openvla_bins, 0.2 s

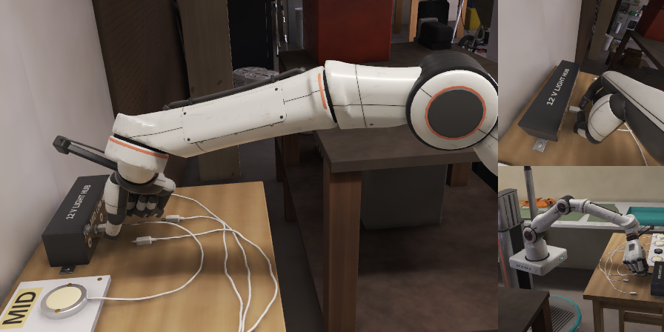R -255 121 914, -35 84 41, 7 -41 91, 0, tips 23 52 154, 26 78 157, 9 64 89, -14 61 80, -31 60 72. Camera 503, -6 -90 -42

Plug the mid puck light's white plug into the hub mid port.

124 129 127 128 128 128 0 128 130 127 128 127 127 128 128 128 128 128 128 128 128 128
